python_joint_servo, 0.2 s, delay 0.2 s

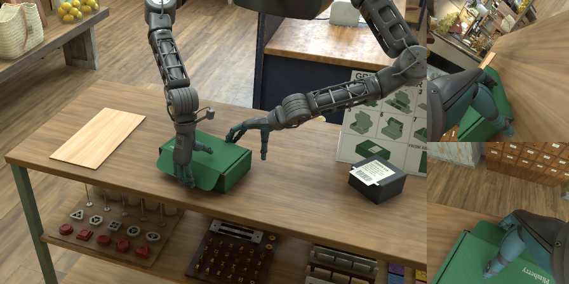R joints 73 5 -109 54 87 -53 62, 559 42 913, -49 22 -84, 86 -4 -51, 96, tips 15 -12 123, 21 106 124, 4 108 125, -12 108 121. L joints 21 53 -61 110 78 -34 -66, 384 108 905, 26 -17 -95, 5 99 -16, 96, tips 15 12 123, 21 -102 125, 4 -106 125, -13 -112 120. Torso joints 514. Base. Camera 1488 665 1776, -70 -44 -57, -53 85 1
right.servo_j([1.279, 0.081, -1.905, 0.949, 1.518, -0.921, 1.087])
right.gripper.move(0.096)
right.move_thumb(0.015, -0.012, 0.123)
right.move_index(0.021, 0.106, 0.124)
right.move_middle(0.004, 0.108, 0.125)
right.move_ring(-0.012, 0.108, 0.121)
left.servo_j([0.374, 0.931, -1.072, 1.913, 1.368, -0.585, -1.152])
left.gripper.move(0.096)
left.move_thumb(0.015, 0.012, 0.123)
left.move_index(0.021, -0.102, 0.125)
left.move_middle(0.004, -0.106, 0.125)
left.move_ring(-0.013, -0.112, 0.120)
torso.move(0.514)
base.move(0.000, 0.000, 0.000)

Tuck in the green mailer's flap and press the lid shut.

right.servo_j([1.348, 0.161, -1.989, 1.203, 1.399, -0.859, 1.319])
right.move_index(0.021, 0.105, 0.124)
right.move_middle(0.004, 0.109, 0.126)
right.move_ring(-0.012, 0.106, 0.122)
left.servo_j([0.387, 0.915, -1.088, 1.906, 1.295, -0.620, -1.079])
left.move_thumb(0.015, 0.013, 0.123)
left.move_index(0.021, -0.106, 0.124)
left.move_ring(-0.012, -0.096, 0.125)
torso.move(0.512)
